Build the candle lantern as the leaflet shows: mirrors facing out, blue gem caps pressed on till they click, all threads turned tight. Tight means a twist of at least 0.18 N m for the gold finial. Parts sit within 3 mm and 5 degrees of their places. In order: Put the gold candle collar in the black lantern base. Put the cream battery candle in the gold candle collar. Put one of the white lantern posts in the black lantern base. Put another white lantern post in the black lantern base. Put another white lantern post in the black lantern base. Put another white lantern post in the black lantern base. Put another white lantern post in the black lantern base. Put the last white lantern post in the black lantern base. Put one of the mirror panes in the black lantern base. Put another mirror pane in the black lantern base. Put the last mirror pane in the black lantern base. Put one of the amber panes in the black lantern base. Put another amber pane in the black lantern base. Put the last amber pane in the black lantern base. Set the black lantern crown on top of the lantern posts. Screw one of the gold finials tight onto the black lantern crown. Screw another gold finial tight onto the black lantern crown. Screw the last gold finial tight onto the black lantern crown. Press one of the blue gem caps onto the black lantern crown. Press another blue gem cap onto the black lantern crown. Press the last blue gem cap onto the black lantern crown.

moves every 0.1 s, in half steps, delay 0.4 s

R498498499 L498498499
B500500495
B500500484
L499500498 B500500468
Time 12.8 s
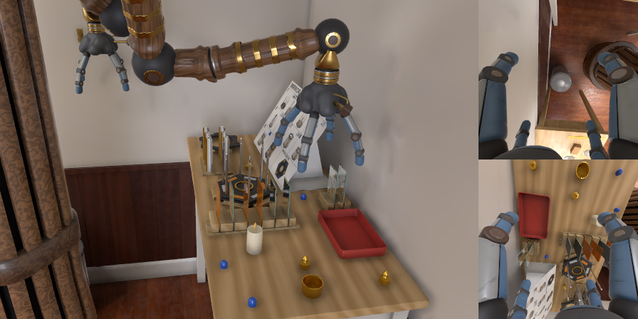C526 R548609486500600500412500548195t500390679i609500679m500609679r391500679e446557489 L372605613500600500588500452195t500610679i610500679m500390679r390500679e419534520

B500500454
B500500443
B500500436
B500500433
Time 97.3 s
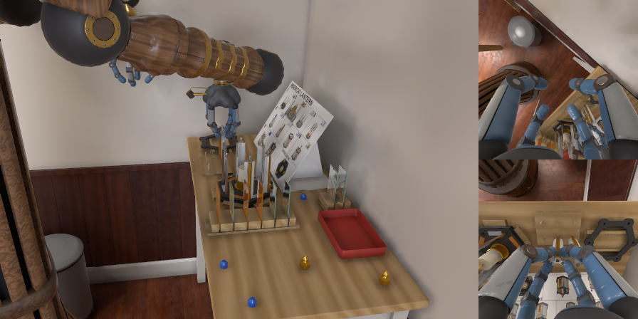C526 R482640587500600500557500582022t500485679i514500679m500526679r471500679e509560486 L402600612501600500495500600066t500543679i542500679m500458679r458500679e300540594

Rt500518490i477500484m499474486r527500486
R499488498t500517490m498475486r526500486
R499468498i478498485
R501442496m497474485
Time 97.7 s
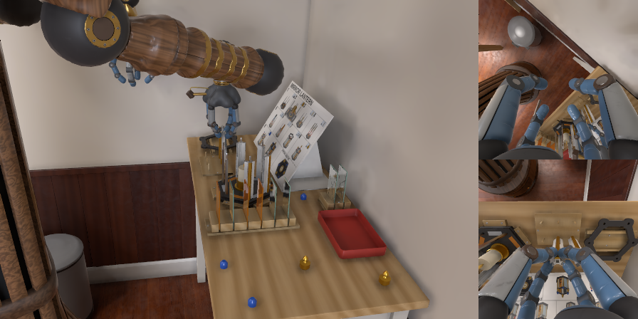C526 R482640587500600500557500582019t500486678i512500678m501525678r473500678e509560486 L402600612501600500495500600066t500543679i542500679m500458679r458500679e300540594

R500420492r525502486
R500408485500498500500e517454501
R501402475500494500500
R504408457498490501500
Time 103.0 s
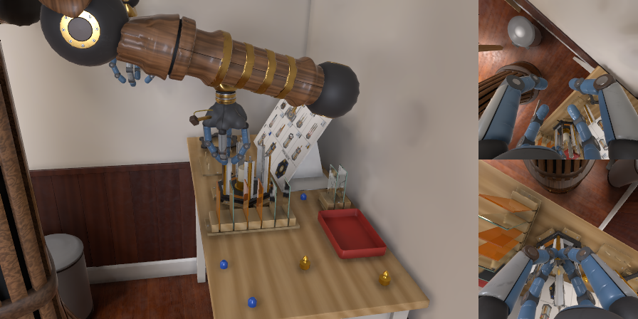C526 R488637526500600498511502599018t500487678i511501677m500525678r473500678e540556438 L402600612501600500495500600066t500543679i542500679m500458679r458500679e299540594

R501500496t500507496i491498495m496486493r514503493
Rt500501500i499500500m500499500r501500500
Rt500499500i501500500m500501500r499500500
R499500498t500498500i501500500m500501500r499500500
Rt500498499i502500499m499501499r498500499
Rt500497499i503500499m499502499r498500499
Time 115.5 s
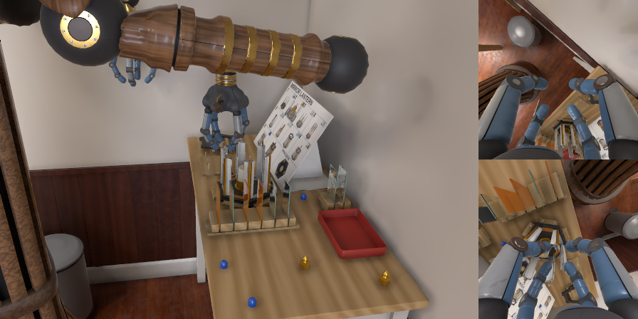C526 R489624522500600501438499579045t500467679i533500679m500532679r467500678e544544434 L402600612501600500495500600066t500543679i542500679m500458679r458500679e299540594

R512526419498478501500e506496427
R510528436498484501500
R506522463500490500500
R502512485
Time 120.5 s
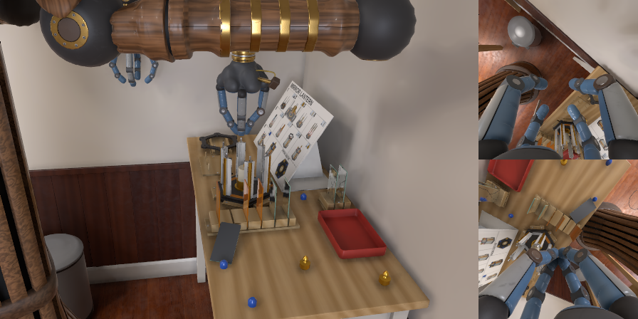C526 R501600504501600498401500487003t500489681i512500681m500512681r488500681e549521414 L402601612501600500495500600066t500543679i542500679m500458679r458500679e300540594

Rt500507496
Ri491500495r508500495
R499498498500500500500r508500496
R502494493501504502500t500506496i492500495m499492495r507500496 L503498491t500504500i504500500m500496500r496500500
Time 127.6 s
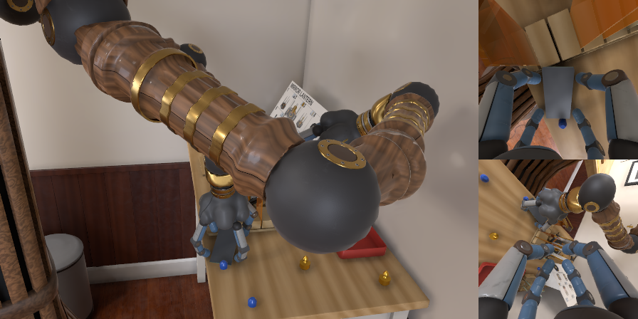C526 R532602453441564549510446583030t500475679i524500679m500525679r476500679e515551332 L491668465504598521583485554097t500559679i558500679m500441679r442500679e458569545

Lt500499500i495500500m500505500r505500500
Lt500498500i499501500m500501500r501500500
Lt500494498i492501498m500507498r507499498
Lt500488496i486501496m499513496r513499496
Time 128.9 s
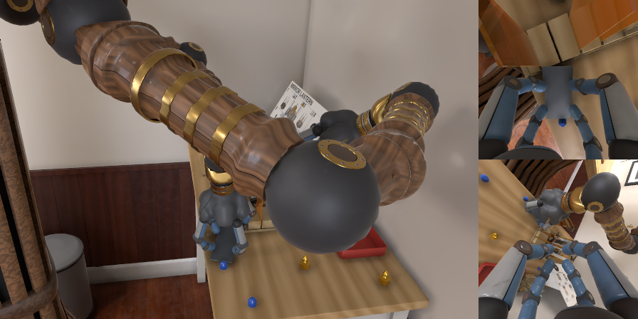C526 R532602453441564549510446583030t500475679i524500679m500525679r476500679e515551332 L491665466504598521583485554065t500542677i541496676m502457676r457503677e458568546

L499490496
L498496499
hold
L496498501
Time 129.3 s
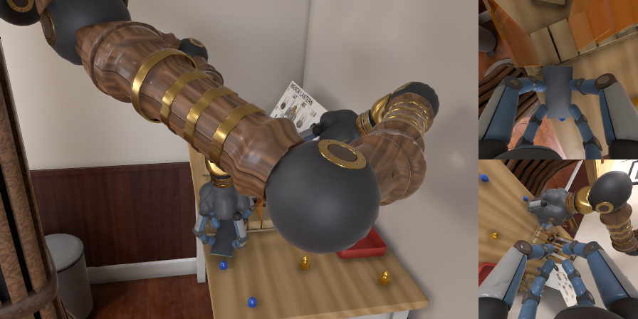C526 R532602453441564549510446583030t500475679i524500679m500525679r476500679e515551332 L491661465504598521583485554065t500542677i542496677m503458677r458503677e459565547

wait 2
L503492495499496498500
L509486489497494497500
L512482486494494495500
L512480486494494493500
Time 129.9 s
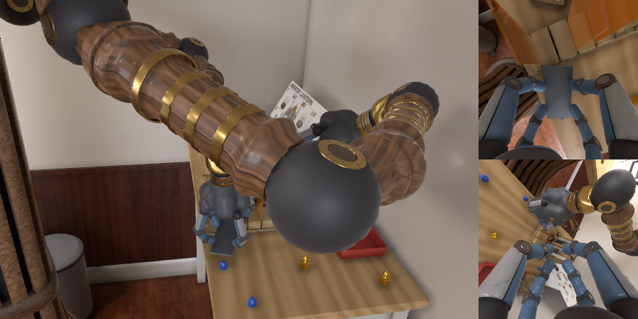C526 R532602453441564549510446583030t500475679i524500679m500525679r476500679e515551332 L491660465504598521583485554065t500542677i542496677m503458677r458503677e459565547

L512478486494494493500
L514478485494492495500
L514480485496492495500
L512482486496494495500
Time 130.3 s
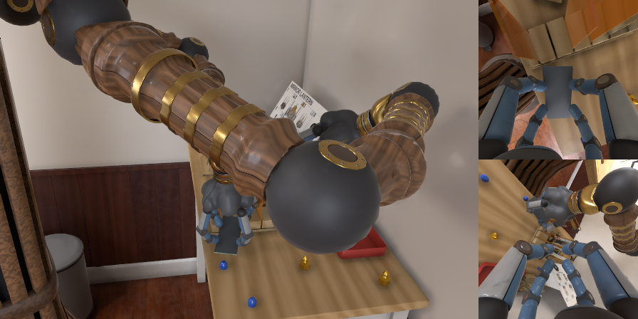C526 R532602453441564549510446583030t500475679i524500679m500525679r476500679e515551332 L494657462506598518579485559065t500542677i542496677m503458677r458503677e459564547

L509486489496496495500
L504490493497496497500
L499494496498498499500
L498496499
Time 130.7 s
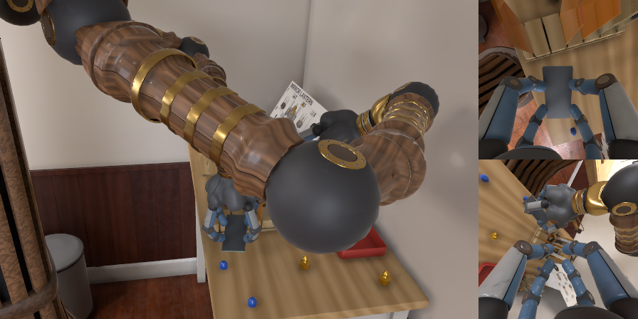C526 R532602453441564549510446583030t500475679i524500679m500525679r476500679e515551332 L497653459509599515575484564065t500542677i542496677m503458677r458503677e460564546

hold
hold
hold
L501488504494494495500
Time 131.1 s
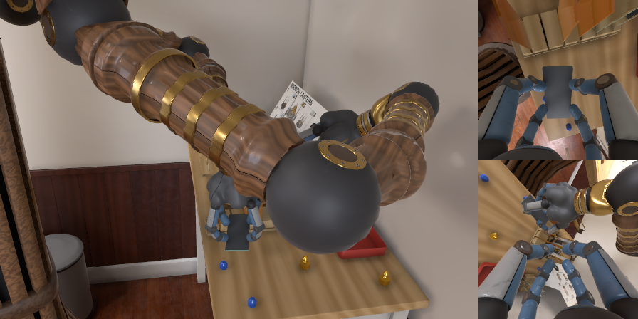C526 R532602453441564549510446583030t500475679i524500679m500525679r476500679e515551332 L498652457510599513574484565065t500542677i542496677m503458677r458503677e460564546

L506476505489486491500
L509464508484478488500e482500537
L512456511479474485500e474502547
L512452513475472485500
L512454513475470485500
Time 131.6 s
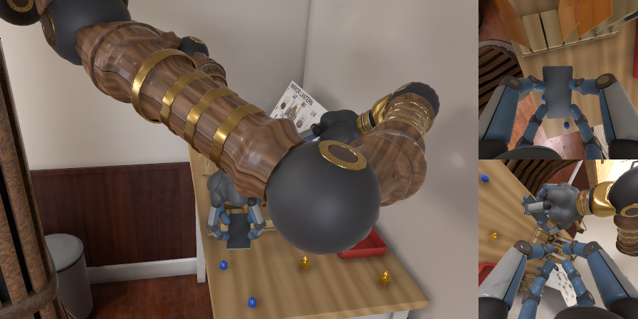C526 R532602453441564549510446583030t500475679i524500679m500525679r476500679e515551332 L499649458512599510570484570065t500542677i542496677m503458677r458503677e458564549

L513454515473470485500
L512458513471472488500
L513460517471472488500
L512462519471472488500
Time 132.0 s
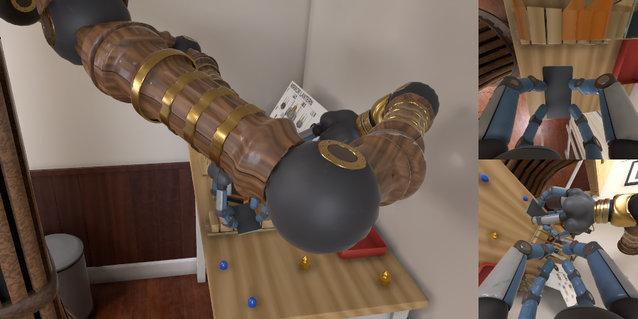C526 R532602454441564549510446583030t500475679i524500679m500525679r476500679e515552332 L503639460523597496551491585065t500542677i542496677m503458677r458503677e451566560

L511464522470472490500
L511466522469474493500
L511468522467474493500
L511470524467474493500
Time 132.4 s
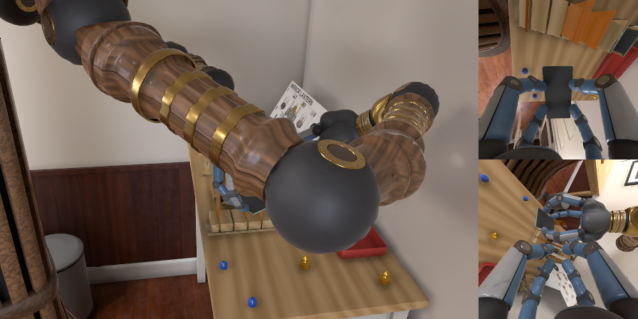C526 R532602453441564549510446583030t500475679i524500679m500525679r476500679e515552332 L507630463535592481531508595065t500542677i542496677m503458677r458504677e439574570

L509474522471478494500e441538518
L508478519475482495500
L503484512482488497500
L500492506491494498500
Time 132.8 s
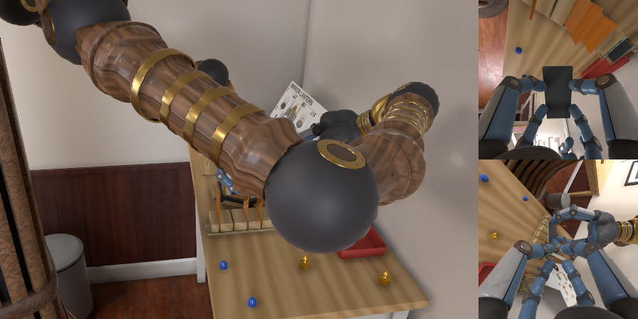C526 R532602453441564549510446583030t500475679i524500679m500525679r476500679e515552332 L510623467544583467512531594065t500542677i542496677m503458677r458504677e424584577

hold
hold
L498498499
hold
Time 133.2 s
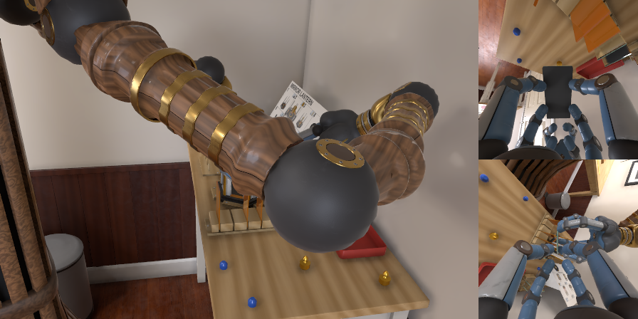C526 R532602453441564549510446583030t500475679i524500679m500525679r476500679e515552332 L512619470549578461504543590065t500542677i542496677m503458677r458504677e416589578

L498498501498500501500
hold
L496498501
hold
hold
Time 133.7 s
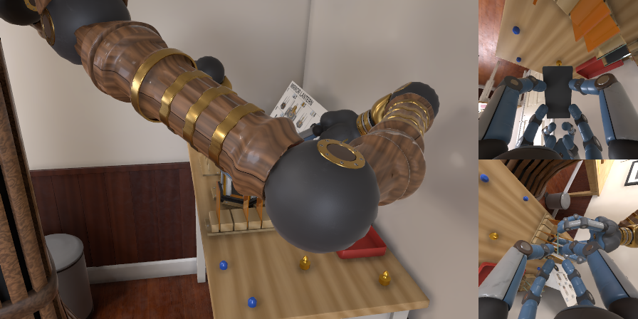C526 R532602453441564549510446583030t500475679i524500679m500525679r476500679e515551332 L512619470549577460504544590065t500542677i542496677m503458677r458504677e416590578

hold
L496500499
hold
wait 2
R490508507
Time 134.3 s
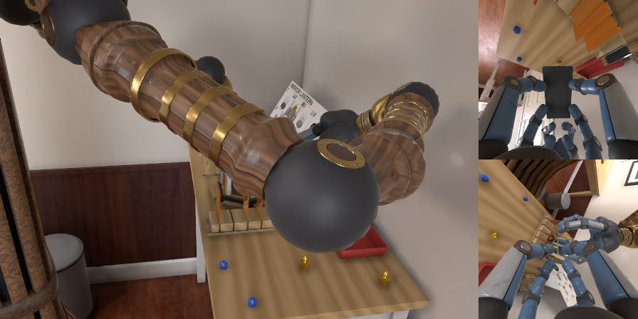C526 R532602453441564549510446583030t500475679i524500679m500525679r476500679e515551332 L512619470549577460503544590065t500542677i542496677m503458677r458504677e416590578

R481518514501500502500
R476522518
R476522518
R478520517498502501500e505508509
R479516514e507502508
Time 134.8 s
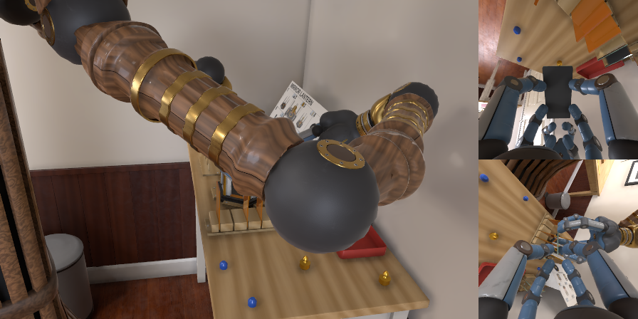C526 R531603454441564549510446583030t500475679i524500679m500525679r476500679e515553333 L512619470549577460503544590065t500542677i542496677m503458677r458504677e416590578

R481514512
R482514510
R488510508
R492504507
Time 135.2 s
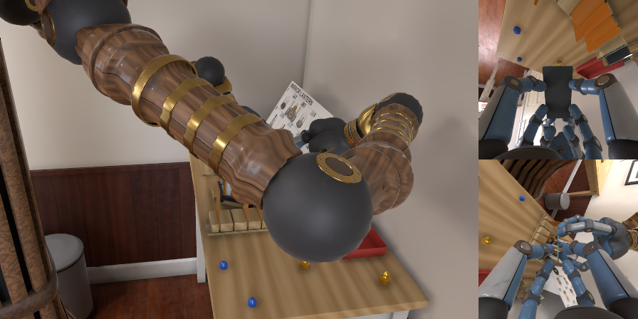C526 R527608458440564549511446584030t500475679i524500679m500525679r476500679e516556334 L512619470549577460503544590065t500542677i542496677m503458677r458504677e416590578

R493500504
R494500502
hold
hold
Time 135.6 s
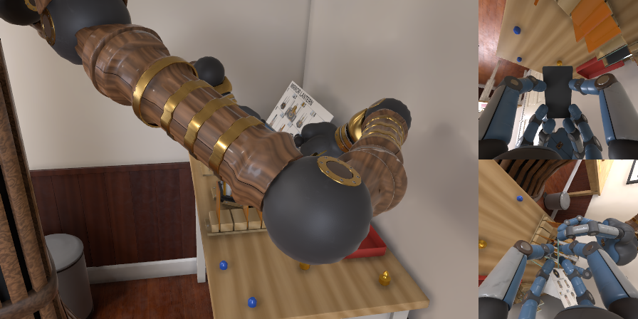C526 R524611460440564549512446584030t500475679i524500679m500525679r476500679e515557335 L512619470549577460503544590065t500542677i542496677m503458677r458504677e416590578

hold
Rt500505500i494500500m500494500r506500500
hold
Rt500506500i494500500m500494500r506500500
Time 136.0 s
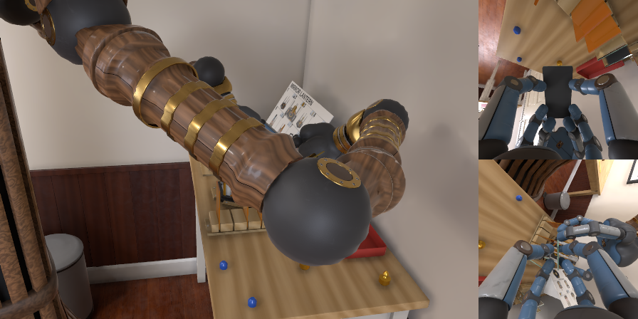C526 R523612461441564549512446584030t500475679i524500679m500525679r476500679e515558335 L512619470549577460503544590065t500542677i542496677m503458677r458504677e416590578

Rt500506499i494500499m500494499r507500499
Rt500505500i494500500m500494500r506500500
Rt500505500i494500500m500494500r506500500
Rt500505501i494500500m500494500
Rt500501500i494500499m500498499r501500499
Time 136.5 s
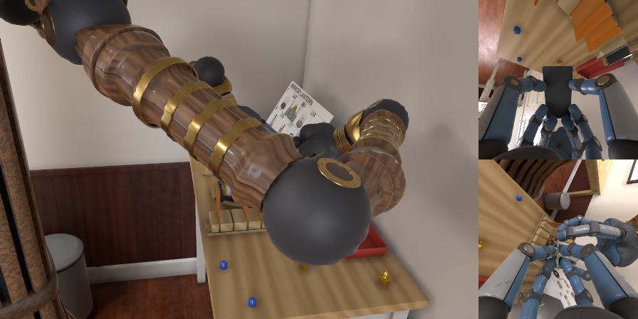C526 R523612461441564549512446584017t500482679i518500679m500518679r482500679e515558335 L512619470549577460503544590065t500542677i542496677m503458677r458504677e416590578

Rt500504497i494499496m500494496r508500496
Rt500509494i487499491m500486491r515500491
Rt500514491i480499487m500479487r522501487
Ri480499487
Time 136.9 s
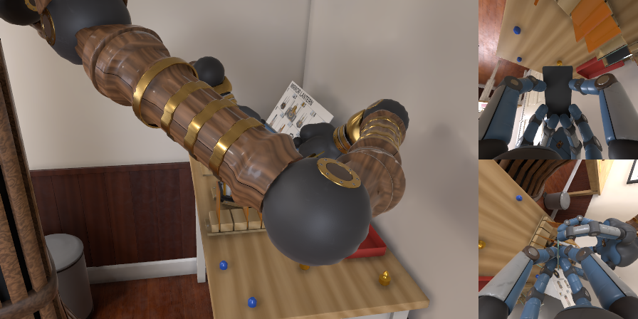C526 R524612461441564549512446584009t500486680i513501680m500514680r486500680e515558335 L512619470549577460504544590065t500542677i542496677m503458677r458504677e416590578

Rm499481488r519502488
R498498499
Ri481498487r519503488
hold
L496498501
Lt500494497i491504496m497509497r510496496
Lt500502499i500504499m497500499r500496499
Lt500512501i511504501m497489501r489496501
Lt500515502i515504502m497485502r485496502
Ri481497488m498482489 Lt500514502i516504502m497484502r485497501
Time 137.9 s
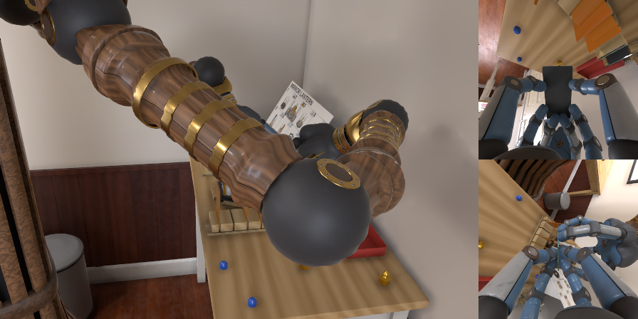C526 R523612461441564549512446584004t500488678i511501678m501512678r489499678e515558335 L512619470549577460504544590065t500542677i542495677m503458677r458504677e416590578

Lt500506501m499491501r492499501
Li503501500m500497500r497500500
Rm497482489r518504488 Lm501501500
Lr501500500
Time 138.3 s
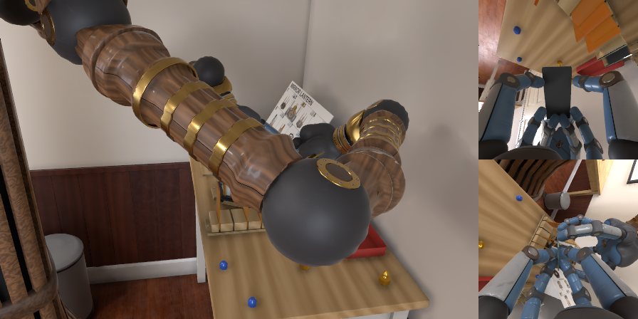C526 R524612460441564549512446584004t500488678i511501678m501512678r489499678e515558335 L512619470549577460503544590091t500556679i555499678m500445678r445500679e416590578

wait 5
Ri481496488r518505489 L493490504
L484478511
L475466516
L471458521
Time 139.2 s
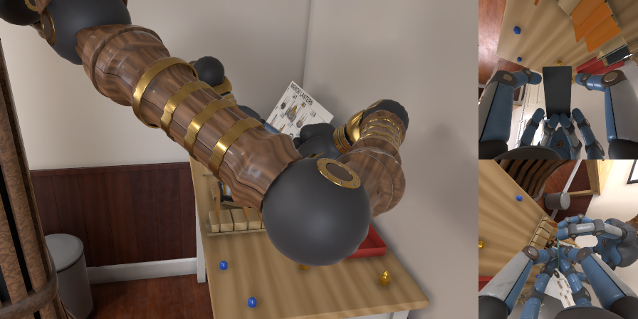C526 R523612461441564549511446584004t500488678i511501678m501512678r489499678e515558335 L512619470549577460503544590095t500558679i558501678m500443678r443500679e416590578

L468450524
L463440530
R495488510499500496500 L456438542502502501500
R493472525494500493500 L450446557506504505500
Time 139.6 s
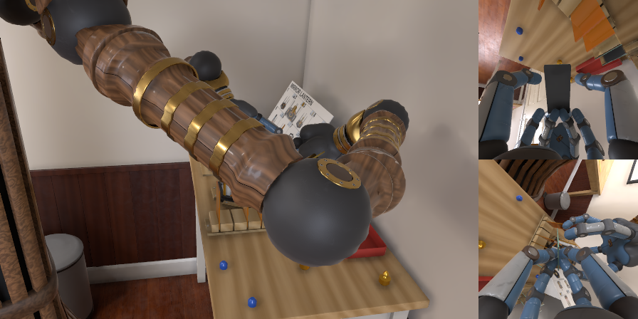C526 R524612461441564549512446584004t500488678i511501678m501512678r489499678e515558335 L509614472549577460503544590095t500558679i558501678m500443678r443500679e414587582

R488460551486502488500t501513492m496482489r518506489e553444537 L444462573509504508500e459450552
R482456587477504478500e581412570 L439480589513504509500
R477458607471506473500e593406602 L439492595514506511500
R477464611472506471500e582448622 L442498594514508512500
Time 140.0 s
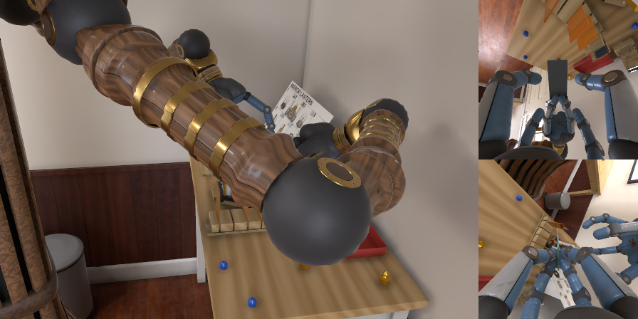C526 R523610462442565549511447584004t500488678i511501678m501512678r489499678e517555336 L500601481549578461504543590095t500558679i558501678m500443678r443500679e408581590

R479470604472506471500e570482636 L446500587514508512500
R479476598475508472500t501513492i481495488r518507489 L451502579512506511500
R480478596477508471500 L451500575512506511500
R480480594477508473500 L449500576512506511500
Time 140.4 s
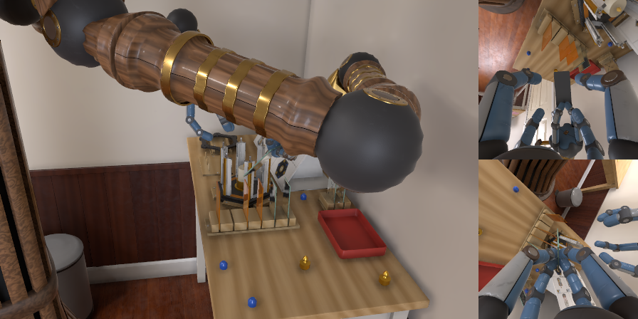C526 R520602481455582536506462593004t500488678i511501678m500512678r489499678e536538357 L487598500543584467505535594095t500558679i558501678m500443678r443500679e394571601

R480482594477506473500e524424666 L449500580512506511500
R480484594477506473500e508426669 L449502582512506511500
R481486591479506473500e495440658 L445502589512506513500
R483492578484506475500e483456641 L441500595514506512500
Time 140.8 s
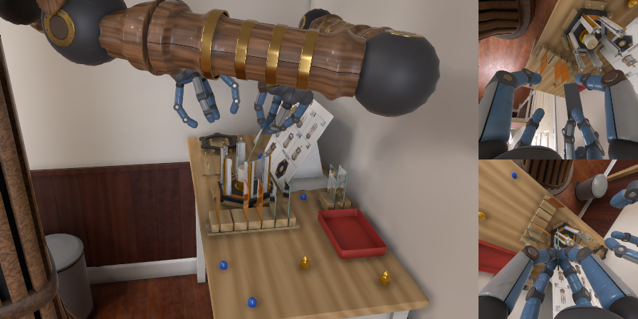C526 R518598503476595520504481598004t500488678i511501678m501512678r489499678e548526390 L477598518534590473507527596095t500558679i558501678m500443678r443500679e379564607

R488496545491504484500 L439498595514508512500
R496500514 L440500593513508515500
R501502498 L442500592515506514500
L444500594515508514500e440458501
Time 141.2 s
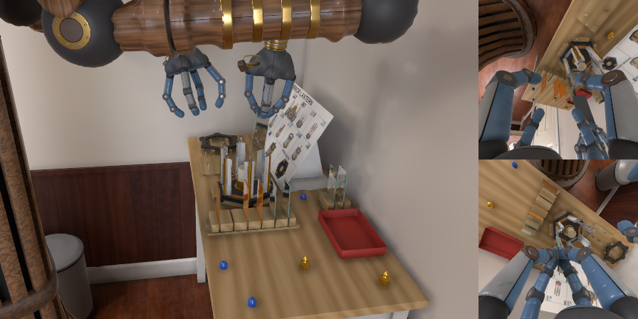C526 R514595523495600504507497600004t500488678i511501678m501512678r489499678e547512424 L465599538526594479510519598095t500558679i558501678m500443678r443500679e362557611

R501500496500500500500 L443500596513508515500e444454500
Rt501513492i480494488m495482489r518508489 L439502597513506515500e449460496
R498498499 L442502592513506515500e455464497
L448500586512508513500
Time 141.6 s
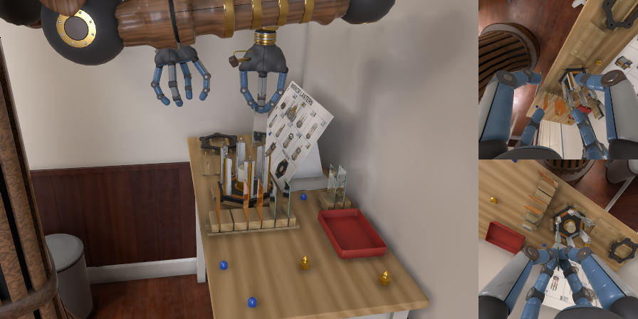C526 R514595527500600501508499600004t500488678i511501678m501512678r489499678e547511428 L451599560516598488514510598095t500558679i558501678m500443678r443500679e345549612

L462498563511506509500
L475498537509502508500
L489498514
hold
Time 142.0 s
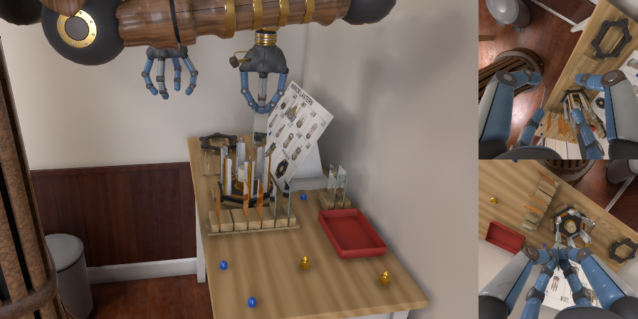C526 R514595527500600501508499600004t500488678i511501678m500512678r489499678e547511429 L438600582505600495519504598095t500558679i558501678m500443678r443500679e333541610

Rt501513492i480493487 L499498498
Rt501513492
Rt501513492
Rt501513492r518509488
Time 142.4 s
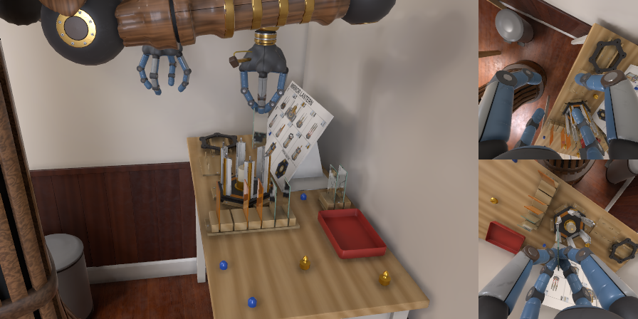C526 R514595527500600501508499600004t500488678i511501678m500512678r489499678e547511428 L433600590500600499521501598095t500558679i558501678m500443678r443500679e331539610

R501498496t501513492 L502498493
R502500493t501513492m494482489 L504498493
Rt501513492r518509489
Rt501513492
Rt501513492
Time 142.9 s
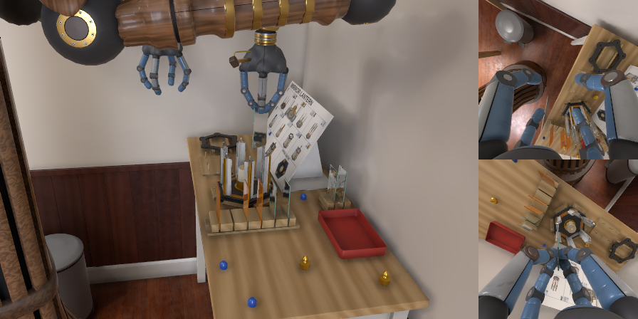C526 R514595527500600501508499600004t500488678i511501678m500512678r489500678e547511428 L433600590500600500521500598095t500558679i558501678m500443678r443500679e331539610

Rt501513492
Rt501513492
R499500496502502499500t501513492
R501504496t501513492
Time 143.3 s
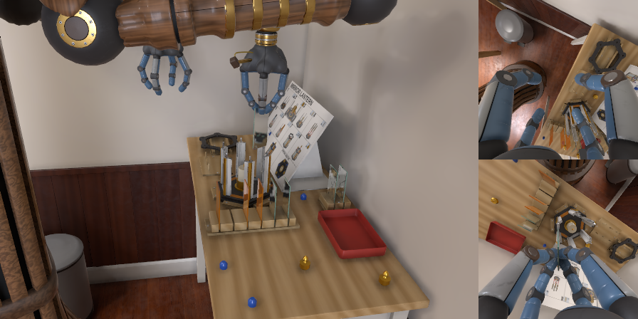C526 R514596527500600501508499600004t500488678i511501678m500512678r489500678e547511428 L433600590500600500521500598095t500558679i558501678m500443678r443500679e331539610

R501512496t501513492
R499516496t501513492
R497518497t501513492i480492487
R499518498t502513492
R501518498t502513492
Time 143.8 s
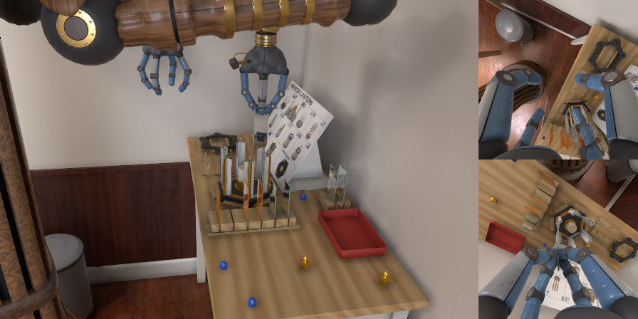C526 R514597527500600501509499600004t500488678i511501678m500512678r489500678e547512427 L433600590500600500521500598095t500558679i558501678m500443678r443500679e331539610

R499518496t502513492
R499518496t502513492r518510489
R499518496t502513492e501508502
R499516496t502513492
